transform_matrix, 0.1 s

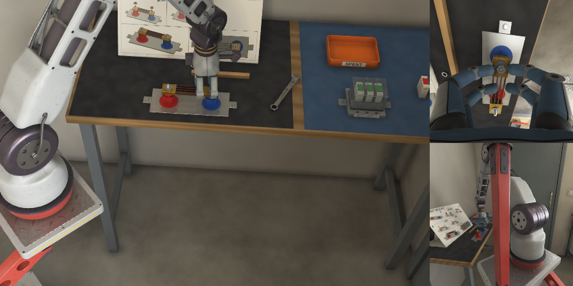R 784 24 912, 0 -1 -100, -56 -83 0, 20, tips 18 -18 130, 18 18 130, -18 14 130, -18 -14 130. Base. Camera 66 -836 2095, 41 46 -78, 77 -63 3
matrix: 0.827 -0.563 0.004 0.784 -0.563 -0.827 -0.005 0.024 0.006 0.002 -1.000 0.912; gripper: 0.020; thumb: 0.018 -0.018 0.130; index: 0.018 0.018 0.130; middle: -0.018 0.014 0.130; ring: -0.018 -0.014 0.130
base: 0.000 0.000 0.000

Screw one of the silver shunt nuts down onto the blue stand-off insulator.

matrix: 0.995 -0.100 0.006 0.781 -0.100 -0.995 -0.003 0.015 0.006 0.002 -1.000 0.912; gripper: 0.019; thumb: 0.018 -0.017 0.130; index: 0.018 0.017 0.130; middle: -0.018 0.017 0.130; ring: -0.018 -0.017 0.131
